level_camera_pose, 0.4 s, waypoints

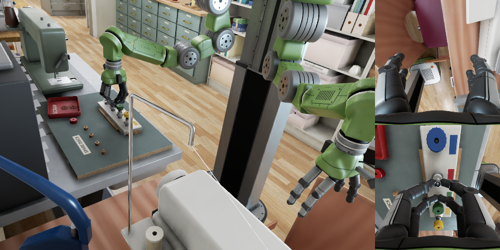R -235 538 1003, 0 100 0, 80 0 60, 8, tips 19 -11 146, 18 13 146, -18 6 144, -18 -5 144. L 366 443 458, 0 100 0, -93 0 -38, 126, tips 18 74 147, 18 -74 147, -18 -74 147, -18 74 147. Base. Camera 625, 6 52 85, 99 -12 0
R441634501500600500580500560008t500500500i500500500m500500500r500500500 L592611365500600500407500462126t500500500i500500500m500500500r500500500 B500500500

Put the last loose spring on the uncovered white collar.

R441636501500600500580500560000t500510496i500485494m500491496r500510496
